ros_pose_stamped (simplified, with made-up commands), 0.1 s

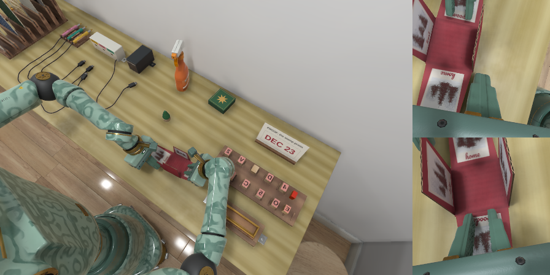R 501 -152 897, -16 56 -81, 96 27 -1, 20. L 422 -55 931, 10 -44 -89, -98 -22 0, 0. Base. Camera 337 -372 1734, 34 28 -90, 66 -75 1
right_pose: {position: {x: 0.5006, y: -0.1524, z: 0.8965}, orientation: {x: -0.575, y: -0.759, z: -0.183, w: 0.247}}
right_gripper: {position: 0.0200}
left_pose: {position: {x: 0.4221, y: -0.0553, z: 0.9309}, orientation: {x: 0.759, y: -0.608, z: 0.181, w: 0.145}}
left_gripper: {position: 0.0000}
base: {forward: 0.0000, left: 0.0000, turn_left: 0.000}

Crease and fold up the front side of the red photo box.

right_pose: {position: {x: 0.4972, y: -0.1391, z: 0.9009}, orientation: {x: -0.588, y: -0.743, z: -0.198, w: 0.251}}
right_gripper: {position: 0.0000}
left_pose: {position: {x: 0.4228, y: 0.0017, z: 0.9271}, orientation: {x: 0.751, y: -0.638, z: 0.128, w: 0.115}}
base: {forward: 0.0000, left: -0.0001, turn_left: 0.000}
